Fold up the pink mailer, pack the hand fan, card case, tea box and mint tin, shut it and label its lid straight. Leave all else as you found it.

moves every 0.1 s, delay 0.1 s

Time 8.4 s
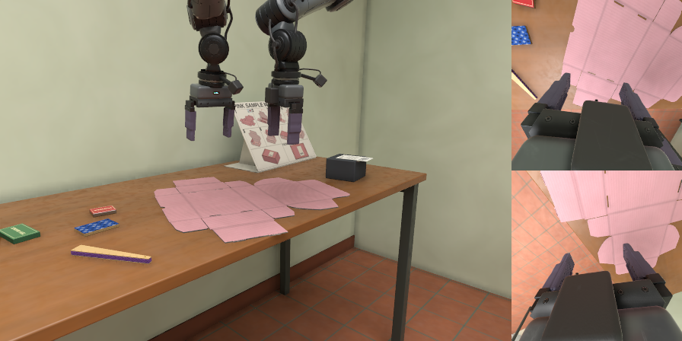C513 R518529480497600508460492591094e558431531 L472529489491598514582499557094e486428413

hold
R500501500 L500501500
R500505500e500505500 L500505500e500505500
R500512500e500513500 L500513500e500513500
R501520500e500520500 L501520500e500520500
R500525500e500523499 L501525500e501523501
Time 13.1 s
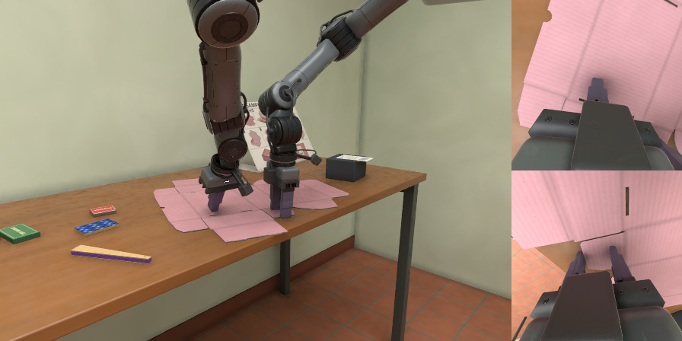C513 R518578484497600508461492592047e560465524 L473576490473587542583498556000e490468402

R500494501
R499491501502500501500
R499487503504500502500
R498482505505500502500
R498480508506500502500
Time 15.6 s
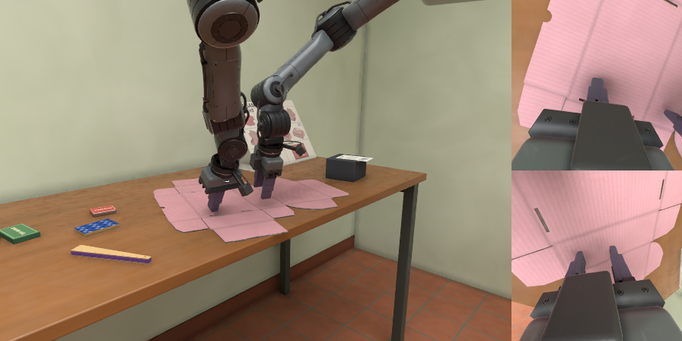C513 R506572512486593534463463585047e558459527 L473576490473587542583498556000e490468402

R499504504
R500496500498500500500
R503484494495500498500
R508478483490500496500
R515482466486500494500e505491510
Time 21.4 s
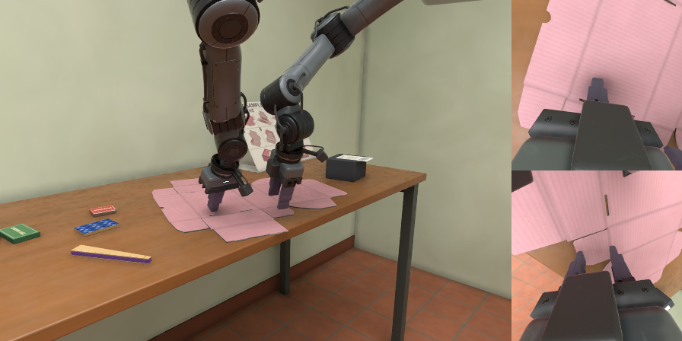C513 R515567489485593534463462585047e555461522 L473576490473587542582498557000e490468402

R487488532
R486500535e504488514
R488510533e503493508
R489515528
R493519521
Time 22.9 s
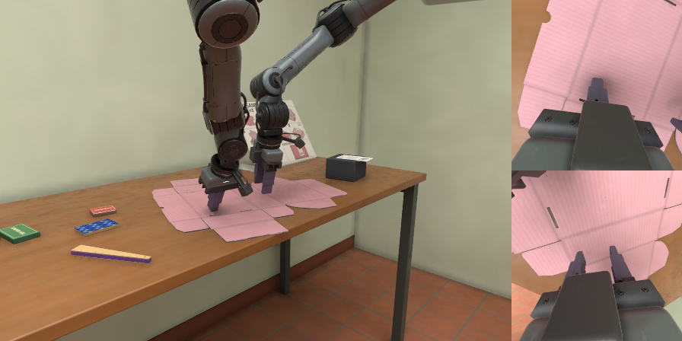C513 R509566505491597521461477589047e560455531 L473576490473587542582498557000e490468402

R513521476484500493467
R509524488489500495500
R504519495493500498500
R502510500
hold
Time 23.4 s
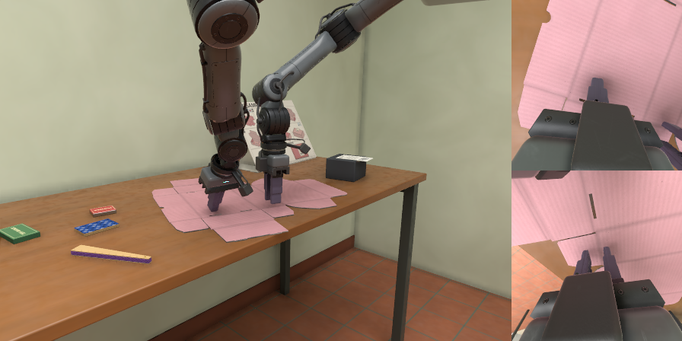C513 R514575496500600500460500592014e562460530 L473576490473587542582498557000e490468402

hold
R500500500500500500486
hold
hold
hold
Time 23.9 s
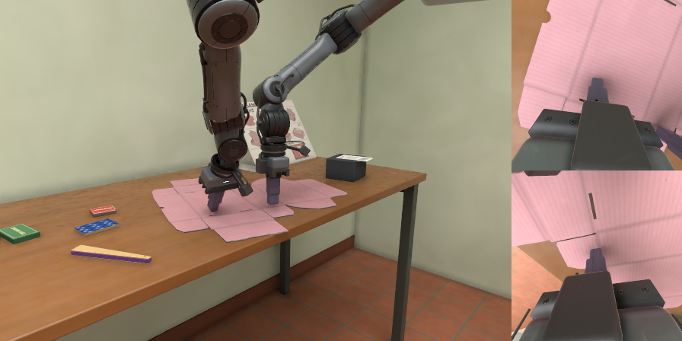C513 R513575496500600500460500592000e562460530 L473576490473587542582498557000e490468402

hold
hold
hold
R501501500
R502501500
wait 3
R503499493501500500540 L501499499500500500530
R505499487502500500540 L502493500499500500540
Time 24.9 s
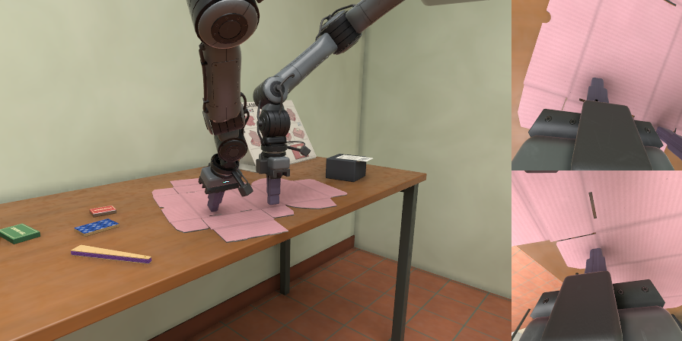C513 R514575496499600500460499592000e562460530 L473576490473587542582498557000e489468401

R506499483503499501540 L506491507499500501540
R505499484503499501540 L509495513499500502540e506497513
R506499485502500501531 L509498511500500501540
R506499485502500501500 L503499503500500500540
R505499484503499501500 L499500499500500500540
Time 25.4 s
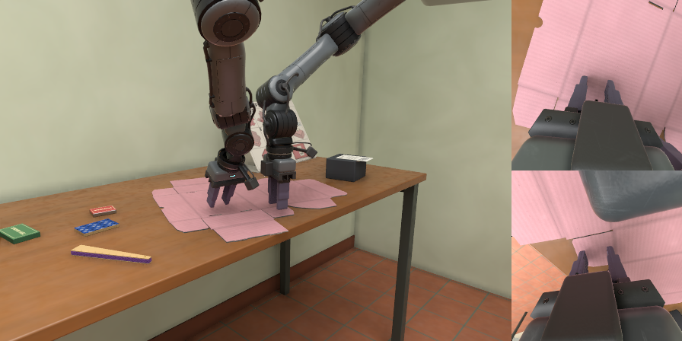C513 R517574487498600505459495591047e561462527 L476574494472587541583500556049e490467405

R504499484503499501500 L499501499500500500538
R503499491e495500495 L500504500
R501501498 L500506500
R499505501 L500507501
R500510501 L501507501
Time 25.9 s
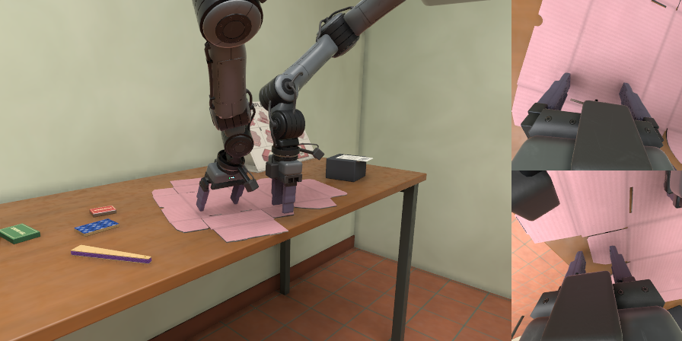C513 R519574482496600508459491591047e559463525 L476575494472587541583500556094e492468405

R500511501 L501508500
R499509503 L501509499
R498505507
R497501510 L500509499
R497501510
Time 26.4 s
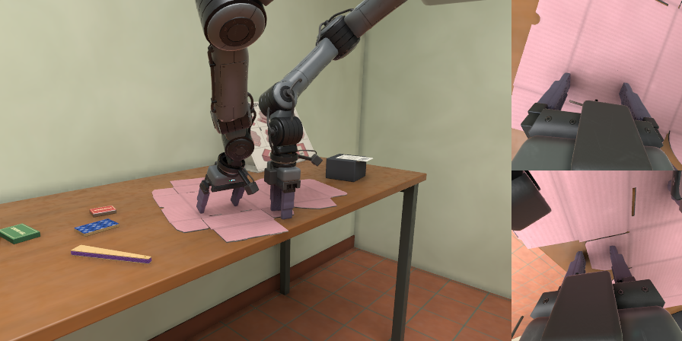C513 R518578483497600507458492591048e560464524 L476576494472586542583500557094e493468406

hold
R500500504
R500499504
R500497504
R500496504
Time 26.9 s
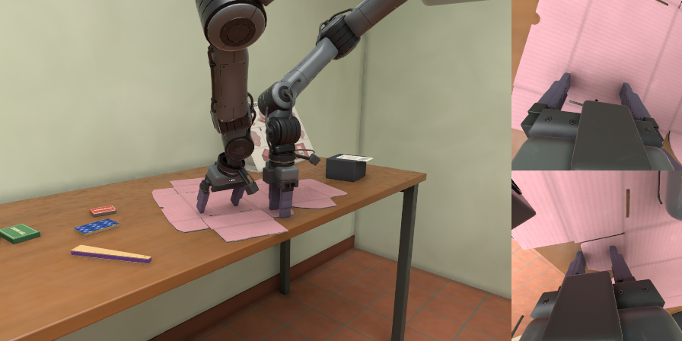C513 R517578485497600507458492591048e560464525 L475576494472586541582500557094e493468406

R500493504502500501500 L501509499
R499489505503500501500
R498484507505500502500
R497481510506501503500
R496481512508501503500e495489503
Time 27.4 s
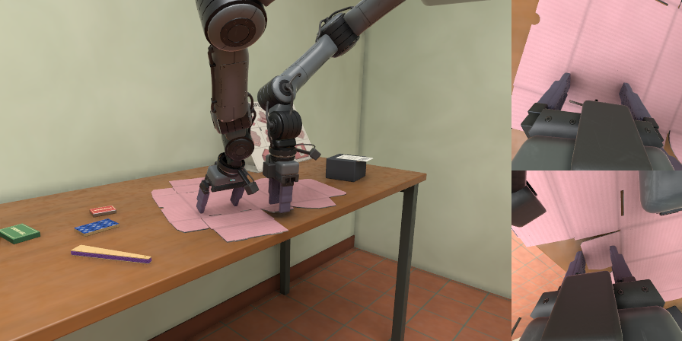C513 R517572486495599512458487590048e559461527 L475576494471586541582500557094e493469406

R496483512509500504500e493490500
R497490508
R498497506
hold
R499500504
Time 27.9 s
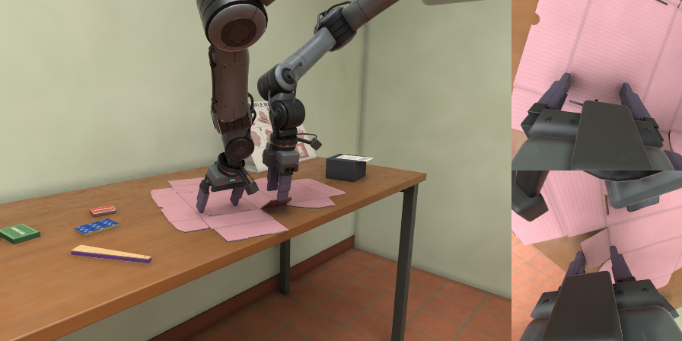C513 R516567488491598519459479589048e558458527 L475576494471586542582500557094e493468406

hold
R500498504503500501500
R501496502504499501500
R505498494506499502500
R508503485508500504500
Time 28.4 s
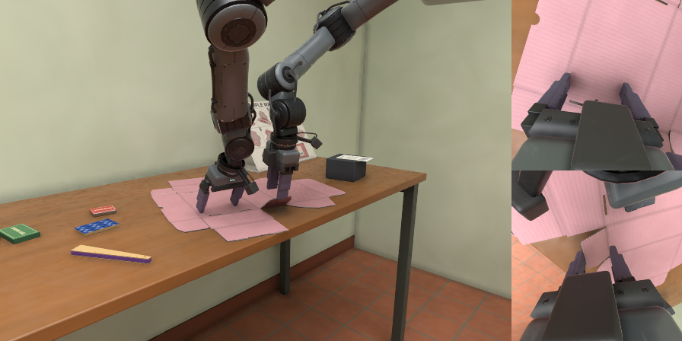C513 R516566488489596524459474587047e557459525 L475576494471586541582500557094e493469406

R508516483508500504500
R506527490508500503500
R501521501505500502500
R497507509
R494489516e499488511
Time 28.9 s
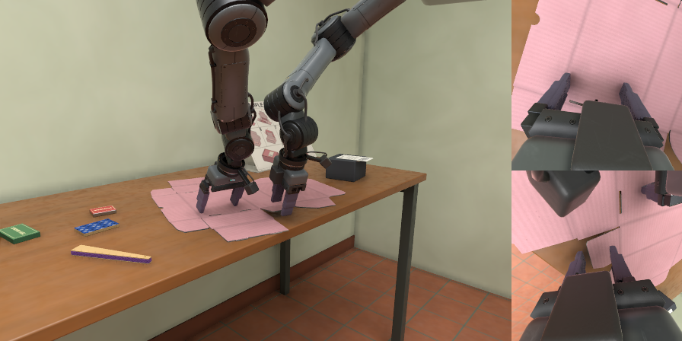C513 R517574485484593534460462584047e555465517 L475576494471586541582500557094e493469406

R493475518e499481517
R490471524e501478520
R488476529
R486488533
R485501535
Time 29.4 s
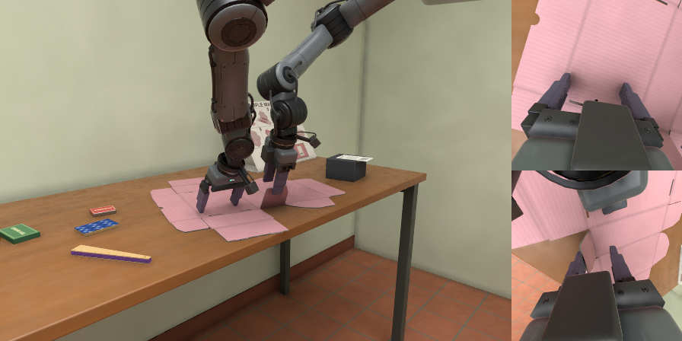C513 R511563499484593534460463584047e556455527 L475576494471586541582500557094e493468406

R486510534
R488515529
R492518520
R495519513
R497515508e498504495
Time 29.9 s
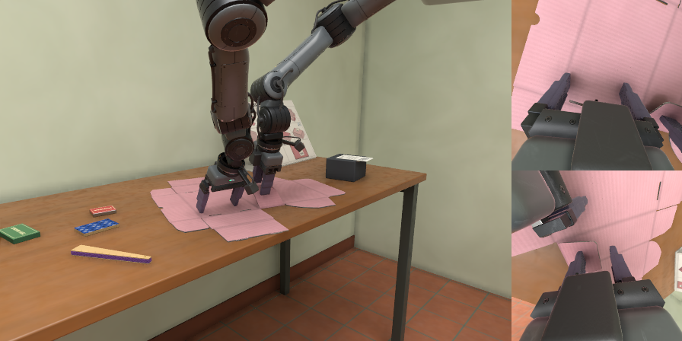C513 R505571513484593534460463584047e558457528 L475576494471586541582500557094e493468406

R498510505e497502496
R499506504
R500502502
R503490497497500499500
R506480490493500497500
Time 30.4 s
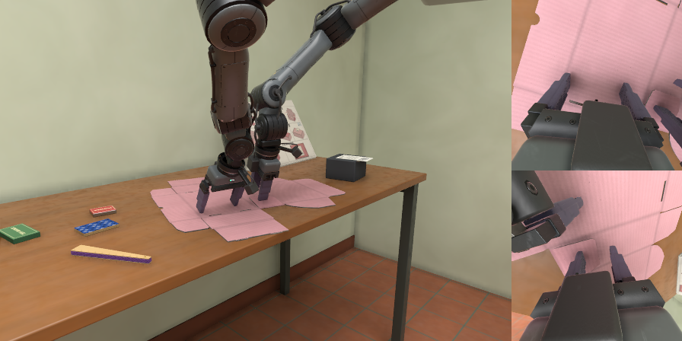C513 R504571513485594532460465584047e558456528 L475576494471586541582500557094e493469406

R513480476488500495500
R520488462485500493473
R520505465484500492500e504503502
R515521475484500492467
R509524487488500494500
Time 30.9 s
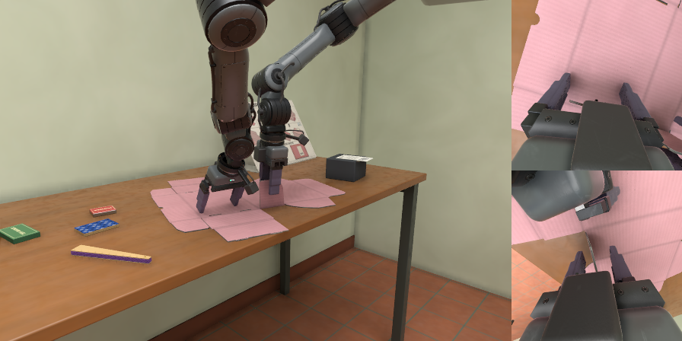C513 R512570499497600506457493590035e561456531 L475576494471586541582500557094e493469406

R504519495493500497500
R502510500
R501503500
hold
R501501500500500500486
hold
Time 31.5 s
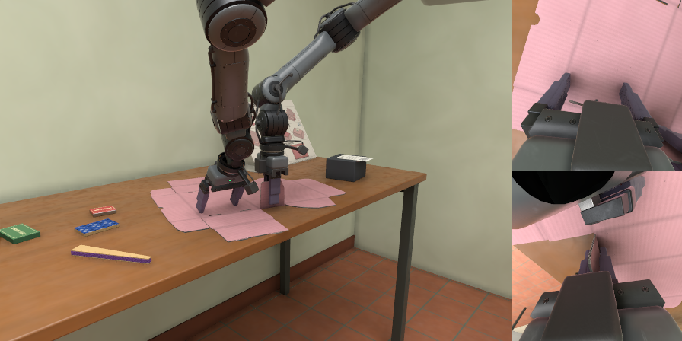C513 R513575498500600500457500590014e561459530 L475576494471586541582500557094e493469406

hold
hold
hold
hold
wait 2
L502502492498500498460
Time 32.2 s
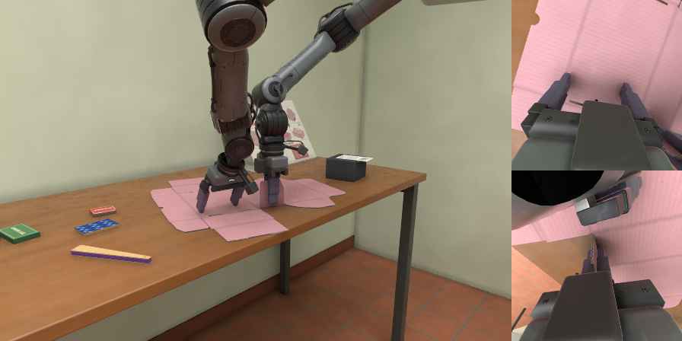C513 R513575498500600501457499590006e561459530 L475576494471586541582500557094e493469406

R503500498 L502494487496498497460
R506500501500497500500 L500486485496496496460
R510500505500493500500 L498481487497496496460e485487489
R514500511500488500500 L497483485497496496471e486488489
R516500513500483500500 L496486483497496497500e487490488
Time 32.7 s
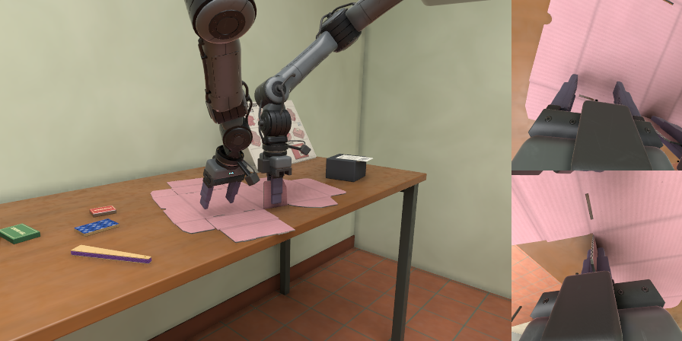C513 R516575499500600500450500587006e564457533 L475570488474590535579499562055e486464400

R517500513500482500500 L495489482496496496500
R517500513500482499500 L493490482496496496500
R514500513500482500500 L491493481497496496500
R513501513500482500500 L490496480497496496500
R511501512500482500500e503490507 L490497480497497496500
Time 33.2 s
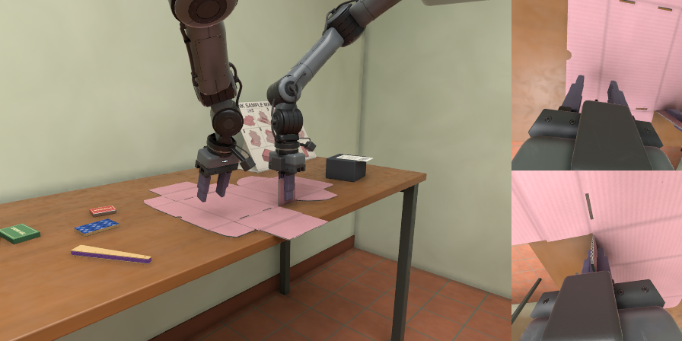C513 R525575507500600500423500564006e568453539 L472565477479594527573497568047e481461393

R508500514500482500500 L489498481497496496500
R504500516500482500500 L489499481497496496500
R501500517500482500500e506499504 L489499480497496496500
R499500517500482500500e506500504 L489499480497496496500
R499501518500482500500e505500503 L489499481497496496500
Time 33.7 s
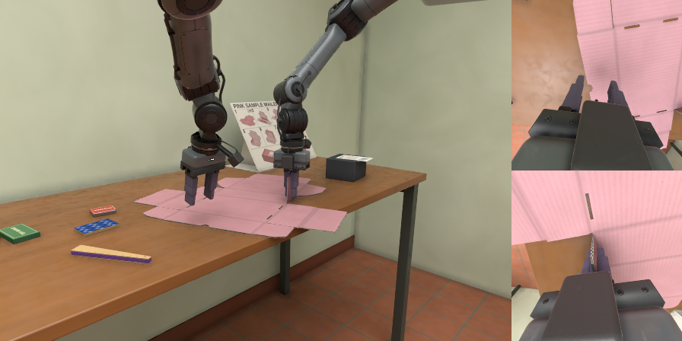C513 R528575515500600500406500534006e570450542 L466564466484597521568495573047e478459386

R497500518500482500500e505501503 L489499480497496496500
R497500517500482500500 L489498481497496496500
R495500516501482500500 L489499480497496496500e496494492
R492500516500482500500e500501499 L489499481498496496500
R489500515500482500500e499503498 L488499481498496495500
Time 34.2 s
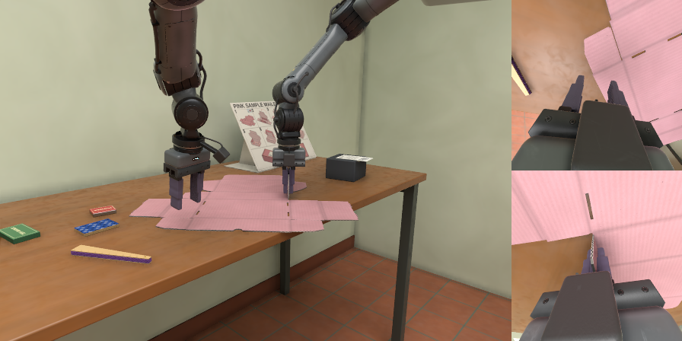C513 R525575525500600500400500499006e571449543 L460563455490598515562494579047e476456381

R488501513500482500500e494500496 L489499480497496495500
R482500513500482500500e489503492 L489499480497496496500
R479500512500482500500e488504490 L488500480498496496500
R479501509500482500500 L489501480498496495500
R480500506500482500500 L491504482498496495500
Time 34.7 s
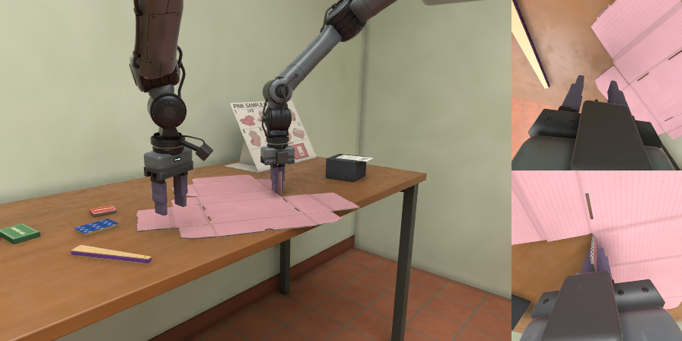C513 R516575532500600500407500464006e565450538 L454563444498599510555492583047e474455376

R485500503500482501500 L495511491498496496500
R492500500500482501500 L500515500498497496500
R504500501501482500500 L503510504499498497500
R512500500500483500500e509499508
R518500499500490500500e519503513 L500500499
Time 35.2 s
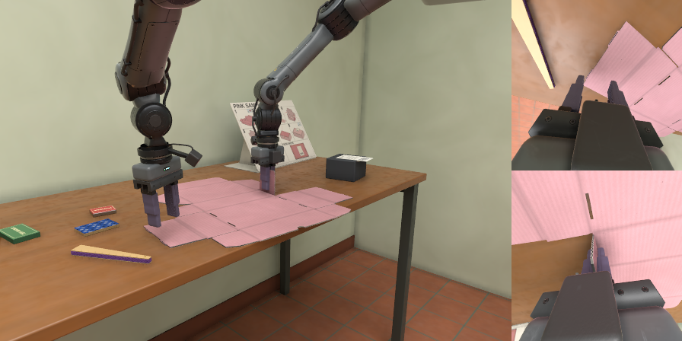C513 R512575533500600500425500434006e563449537 L453567441505600508549491587047e476458380

R520500500500497500500e520503513
R513500501e513502508
R504500500
L499500500
hold
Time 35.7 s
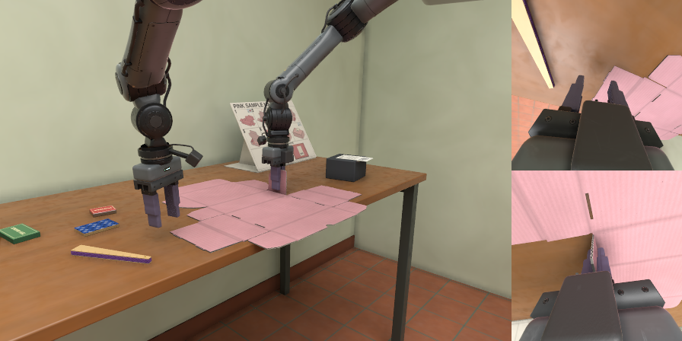C513 R519575533500600500429500430006e569450541 L453567441505600508549491587047e476458380

hold
hold
hold
R499500501
hold
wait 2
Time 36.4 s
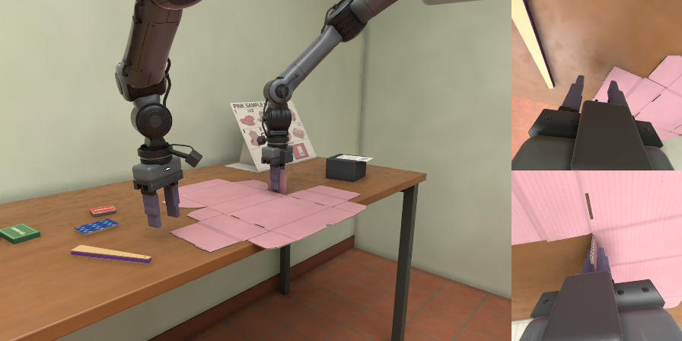C513 R518575533500600500429500430006e568450540 L453567441505600508549491587047e476458380

R499500499 B500500499
R497500498500499500500 B500500497
R495500497 B500500495
R493500496500498500500 B500500492
R491500494500498500500 B500500489
R490500493500497500500 B500500487
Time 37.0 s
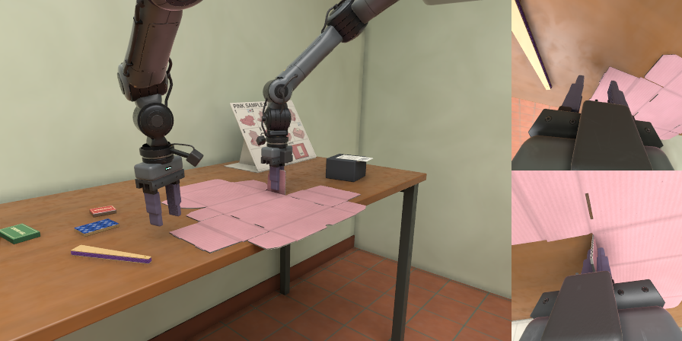C513 R518575533500600500429500430006e569451539 L453567445505600507551491585047e475458383

R488500492500497500500 B500500485
R486500491500496500500 B500500482
R485500490500496500500 B501499480
R484500490500496500500 B501499480
R483500490500496500500 B500500479
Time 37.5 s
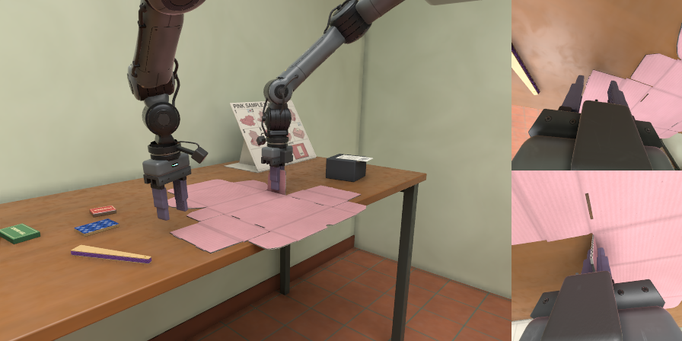C513 R518575533500600500429500430006e571452535 L456567455505600507557491582047e473458392

R482500487500496500500 B500500478
R482500487500496500500 B500500478
R482500489500495500500 B501500478
R482500489500495500500 B501500478
R483500488501496500500 B500500478
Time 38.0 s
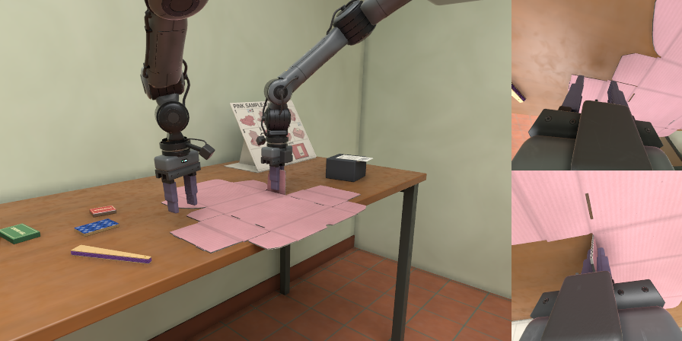C513 R518575533500600500429500429006e572454529 L459567466506600507564491576047e471458402

R484500489501496500500 B500499480
R486500490500497500500 B500499481
R487500492500497500500 B500500483
R488500493500497500500 B500500485
R489500493500497500500 B501500488
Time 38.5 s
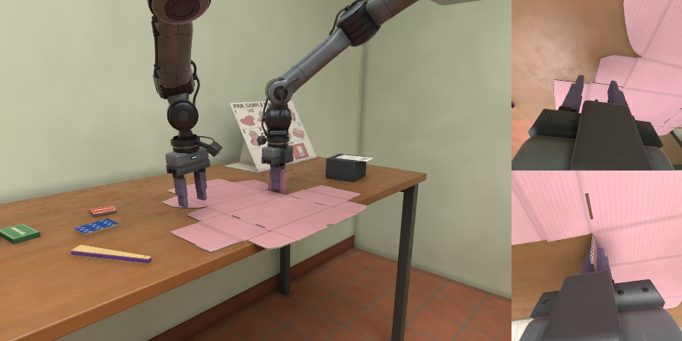C513 R519575533500600500429500430006e573455524 L463567475506600506569491572047e471458410

R492500495 B501500490
R494500497500499500500 B500500492
R496500497500499500500 B500500495
hold
hold
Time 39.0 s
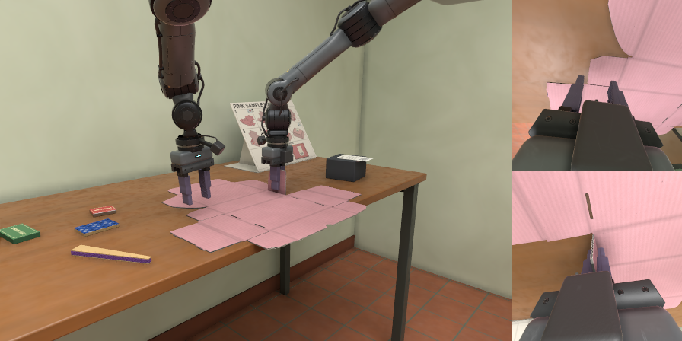C513 R519575533500600500429500430006e573456522 L465567479506600506571491570047e471458414

hold
hold
L501511500
R500500500 L502521501
L503521501
L501516501
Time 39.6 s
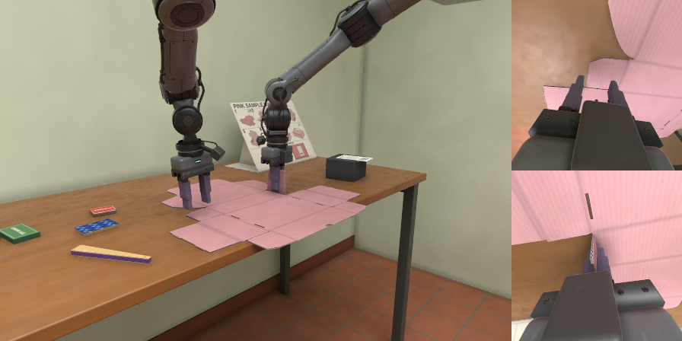C513 R518575533500600500429500430006e573456522 L465573479507600506571491570047e474461416

L500513501
L502510501
L505505504
L508501508
L507501507
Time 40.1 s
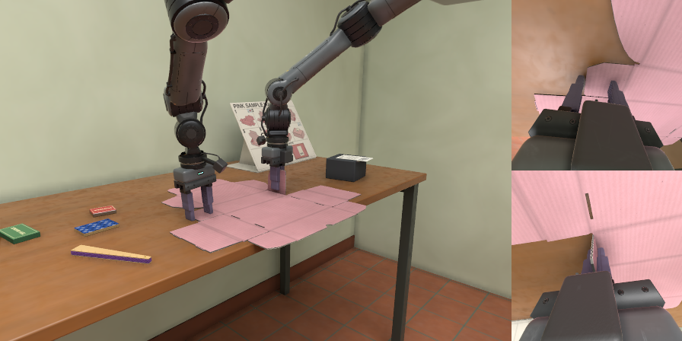C513 R518575533500600500429500430006e573456522 L466578480506600506571492570048e478464420

hold
L505500504
L505499504
L504497504
L503495503
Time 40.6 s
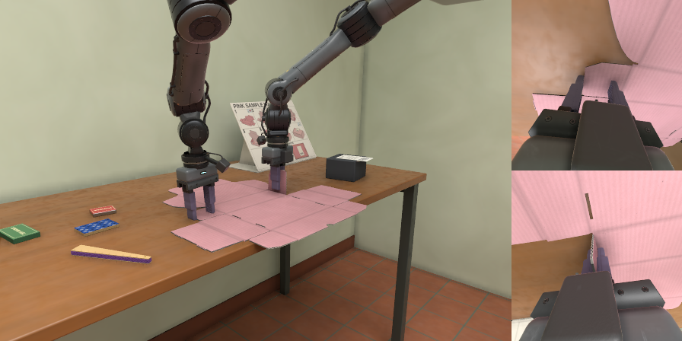C513 R519575534501600501429501430006e573456522 L467578481506600505571492570048e478464420

L503492503502501499500
L504489504503501498500
L505484505504500496500
L507480507505500494500
L509480509506500493500
